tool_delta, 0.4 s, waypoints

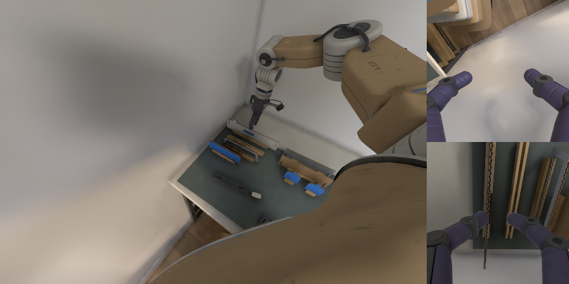R 177 532 515, -4 100 -7, -53 -8 -85, 20, tips 0 -19 146, 0 18 147. L -339 147 -91, -1 100 0, -87 -1 -49, 60, tips 0 39 146, 0 -38 146. Base. Head -31 52. Camera 650, 0 78 62, 100 0 0

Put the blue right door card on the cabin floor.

R492487519501499506501t500500500i500500500 L501500500500500500501t500500500i500500500 B500500500
